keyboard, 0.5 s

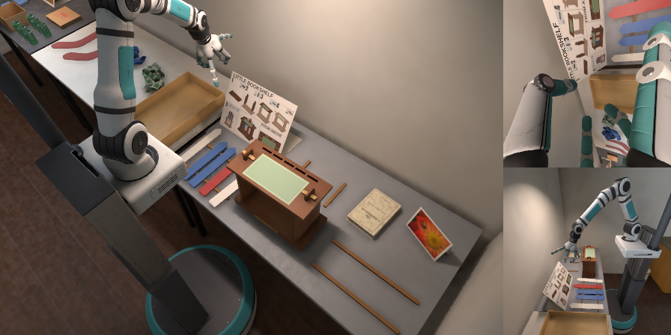R -225 867 1219, 12 93 35, -96 2 29, 61, tips 0 -39 146, 113 -37 129, 23 31 147, -23 31 147, -113 -37 129. Base. Camera 1365, -7 79 60, 100 9 0

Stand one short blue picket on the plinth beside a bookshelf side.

> a11 f125 s11 i18 e13 j1
